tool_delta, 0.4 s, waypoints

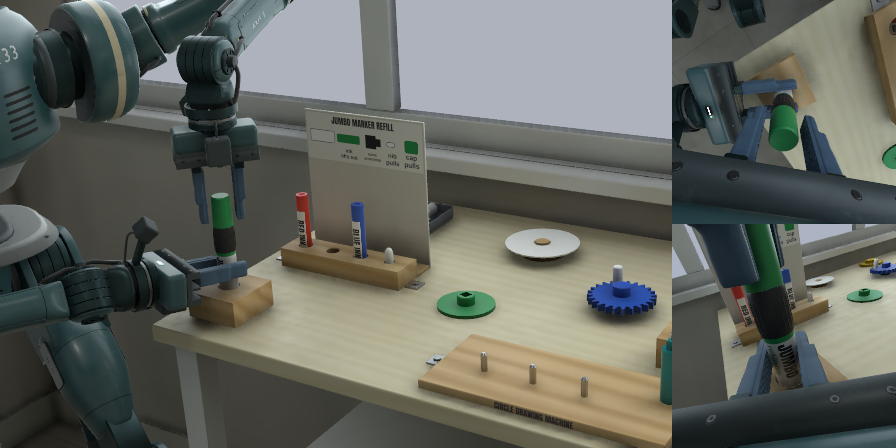R -187 606 1423, 85 9 52, 53 -1 -85, 25. L -193 524 1422, -1 100 -1, 97 1 23, 38. Base. Camera 1433, -3 36 93, 100 7 0

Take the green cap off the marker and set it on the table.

R500500500500500500475 L500500500499500501464
